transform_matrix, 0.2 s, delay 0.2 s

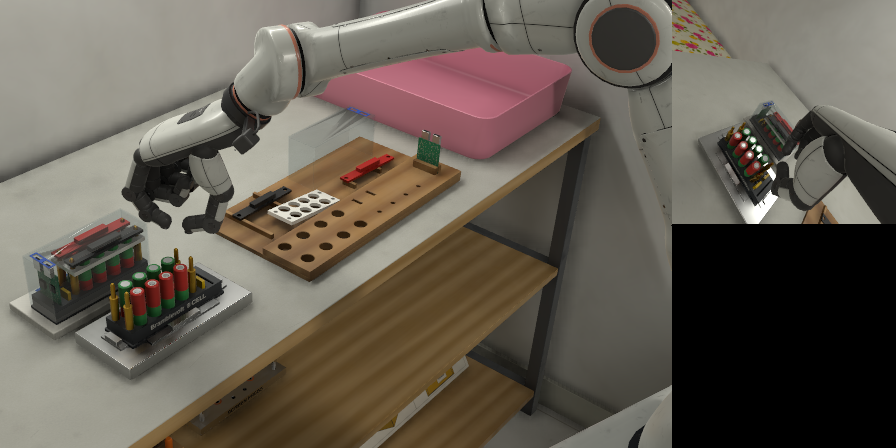R 662 360 902, 3 4 -100, 73 68 5, 4, tips 24 49 155, 25 85 157, 9 63 103, -14 57 93, -31 57 83. Camera -343 787 1604, 70 -47 -54, -54 -84 4
matrix: -0.678 0.734 0.033 0.662 0.735 0.677 0.040 0.360 0.007 0.052 -0.999 0.902; gripper: 0.004; thumb: 0.024 0.049 0.155; index: 0.025 0.085 0.157; middle: 0.009 0.063 0.103; ring: -0.014 0.057 0.093; little: -0.031 0.057 0.083

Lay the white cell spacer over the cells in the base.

matrix: -0.445 0.896 0.021 0.675 0.896 0.444 0.012 0.325 0.002 0.024 -1.000 0.925; gripper: 0.020; thumb: 0.023 0.036 0.155; index: 0.023 0.096 0.157; middle: 0.009 0.061 0.106; little: -0.030 0.055 0.084
